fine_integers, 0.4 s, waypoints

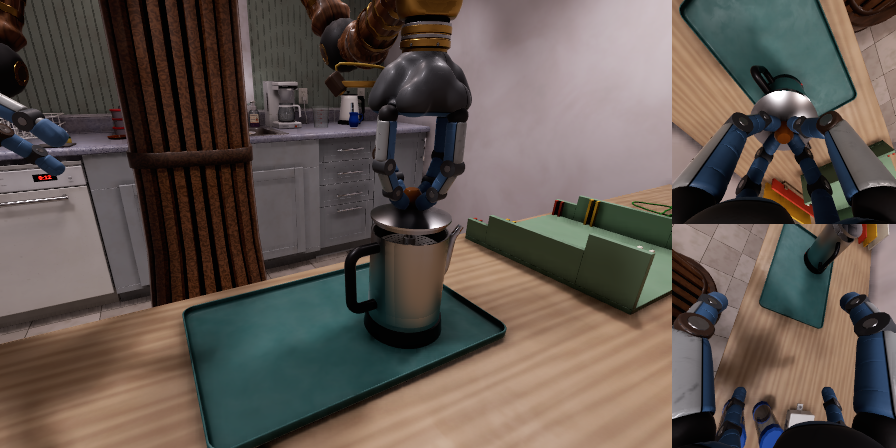R 659 -189 250, 8 62 -78, 96 -25 -10, 195, tips 0 -110 179, 109 0 179, 0 109 179, -109 0 179. L 732 309 223, 0 -1 -100, -95 -33 0, 20, tips 0 20 178, 20 0 178, 0 -20 178, -20 0 178. Camera 1147 49 363, -88 31 -36, 33 94 0
65873,-18889,25015,-20743,-15491,-6318,19540,0,-10957,17894,10938,2,17899,0,10937,17900,-10937,2,17900,73208,30945,22291,25534,-18221,64,1978,0,1965,17810,1975,-2,17826,31,-1972,17843,-1975,10,17791

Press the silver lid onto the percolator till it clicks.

65888,-18917,25008,-20739,-15498,-6326,19540,0,-10955,17894,10935,2,17900,0,10935,17900,-10935,2,17900,73202,31228,22165,25572,-18220,-14,529,0,-414,16302,-1553,22,15296,30,1573,15304,1350,30,15375
